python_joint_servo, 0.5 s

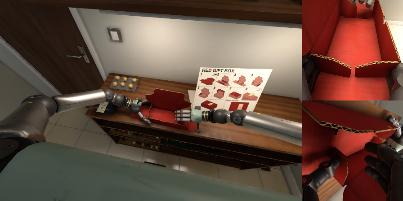R joints 67 56 -109 101 -12 16 20, 487 -102 52, 15 80 -58, -41 59 70, 41, tips 0 -31 145, 23 28 147, 0 28 146, -23 28 146. L joints 48 48 -84 84 -28 34 121, 491 84 32, 1 -90 -43, -100 -1 -1, 118, tips 0 72 146, 23 -68 147, 0 -63 147, -23 -64 147. Torso joints 841. Base. Head 11 55. Camera 125 13 707, 56 11 -82, 19 -98 0
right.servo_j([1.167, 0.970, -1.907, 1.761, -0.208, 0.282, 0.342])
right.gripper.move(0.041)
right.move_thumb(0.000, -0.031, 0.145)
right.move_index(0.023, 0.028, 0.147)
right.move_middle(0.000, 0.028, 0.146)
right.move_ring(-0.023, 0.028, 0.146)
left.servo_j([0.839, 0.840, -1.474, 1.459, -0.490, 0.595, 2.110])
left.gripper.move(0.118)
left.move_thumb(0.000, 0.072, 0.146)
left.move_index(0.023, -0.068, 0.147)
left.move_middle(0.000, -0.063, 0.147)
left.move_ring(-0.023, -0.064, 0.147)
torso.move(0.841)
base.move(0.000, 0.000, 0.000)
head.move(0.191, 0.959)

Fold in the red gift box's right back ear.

right.servo_j([1.135, 0.883, -1.858, 1.739, -0.188, 0.188, 0.420])
right.gripper.move(0.039)
right.move_thumb(0.000, -0.028, 0.145)
left.servo_j([0.836, 0.839, -1.471, 1.461, -0.488, 0.589, 2.120])
left.gripper.move(0.103)
left.move_thumb(0.000, 0.062, 0.149)
left.move_index(0.023, -0.067, 0.147)
left.move_middle(0.000, -0.053, 0.149)
left.move_ring(-0.023, -0.051, 0.150)
head.move(0.189, 0.957)
